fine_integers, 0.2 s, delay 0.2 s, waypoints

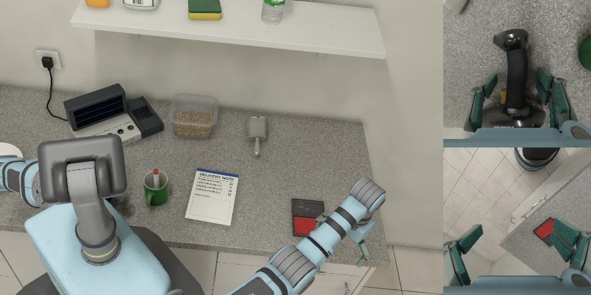R 553 -212 216, 0 0 -100, 0 100 0, 120. L 226 419 33, 11 28 -95, 59 -79 -17, 75. Camera -112 -396 1228, 48 47 -75, 75 -65 7
55261,-21189,21619,-9,-31404,3,11995,22647,41859,3326,-27509,-8823,-2770,7532

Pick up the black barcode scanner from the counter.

55257,-21170,21642,-7,-31407,1,11999,22687,41892,3397,-27507,-8904,-2848,3531
